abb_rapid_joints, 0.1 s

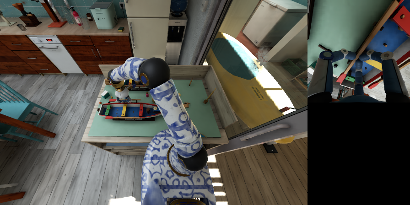R joints -34 41 14 88 -13 52 -129, 441 359 954, 2 -1 -100, -100 -4 -2, 6, tips 0 -16 132, 9 5 131, -6 4 132. Torso joints 583. Base. Head 0 57. Camera 10 151 1594, 55 0 -84, 0 -100 0
MoveAbsJ [-34.5,40.8,13.6,88.2,-12.5,51.8,-129.5], vmax, fine, tool0;
g_MoveTo 6.2;
Set_thumb [0.0,-15.8,132.4];
Set_index [8.7,4.7,131.3];
Set_middle [-6.3,4.3,132.2];
Set_torso [583.0];
Set_base [0.0,0.0,0.0];
Set_head [-0.1,56.9];

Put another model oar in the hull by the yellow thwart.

MoveAbsJ [-34.5,41.3,13.5,88.5,-12.7,51.1,-129.3], vmax, fine, tool0;
g_MoveTo 2.3;
Set_thumb [0.0,-12.8,130.9];
Set_index [8.3,2.2,130.3];
Set_middle [-6.2,1.3,131.1];
Set_base [-0.1,0.0,0.0];
